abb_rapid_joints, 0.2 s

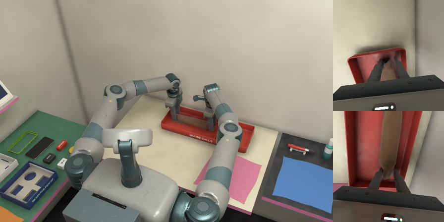R joints 86 -2 -87 36 -100 81 -51, 824 -12 24, 15 0 -99, 99 0 15, 40. L joints 94 20 -109 54 99 -71 -56, 822 206 24, 14 0 -99, 99 1 14, 40. Torso joints 616. Base. Camera -528 -451 1329, 67 36 -65, 44 -90 -4
T_ROB_R: MoveAbsJ [85.5,-1.7,-87.4,36.5,-100.5,81.3,-51.5], vmax, fine, tool0;
T_ROB_R: g_MoveTo 40.2;
T_ROB_L: MoveAbsJ [93.9,19.9,-109.1,54.4,98.8,-70.6,-55.9], vmax, fine, tool0;
T_ROB_L: g_MoveTo 40.4;
Set_torso [616.1];
Set_base [0.0,0.0,0.0];

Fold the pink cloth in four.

T_ROB_R: MoveAbsJ [85.7,-1.7,-87.4,36.8,-100.5,81.4,-51.3], vmax, fine, tool0;
T_ROB_L: MoveAbsJ [94.1,20.0,-109.0,54.6,98.8,-70.8,-55.8], vmax, fine, tool0;
Set_base [0.1,0.1,0.0];
